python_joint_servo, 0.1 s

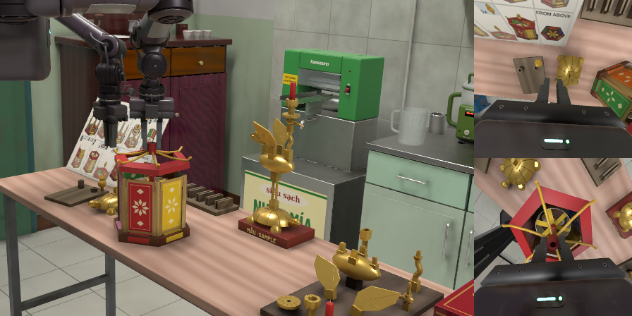R joints 92 -5 -109 88 -71 2 103, 385 94 1003, 0 1 -100, 99 -17 0, 24. L joints 88 87 -121 119 -60 -16 -32, 308 374 939, 0 0 -100, 50 -86 0, 14. Torso joints 876. Base. Camera 129 -1418 1392, 30 92 -26, 95 -30 4
right.servo_j([1.602, -0.082, -1.899, 1.539, -1.234, 0.035, 1.794])
right.gripper.move(0.024)
left.servo_j([1.534, 1.510, -2.119, 2.079, -1.044, -0.281, -0.551])
left.gripper.move(0.014)
torso.move(0.876)
base.move(0.000, 0.000, 0.000)

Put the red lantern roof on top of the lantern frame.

right.servo_j([1.593, -0.087, -1.906, 1.530, -1.228, 0.029, 1.789])
right.gripper.move(0.018)
left.servo_j([1.534, 1.511, -2.118, 2.078, -1.044, -0.280, -0.552])
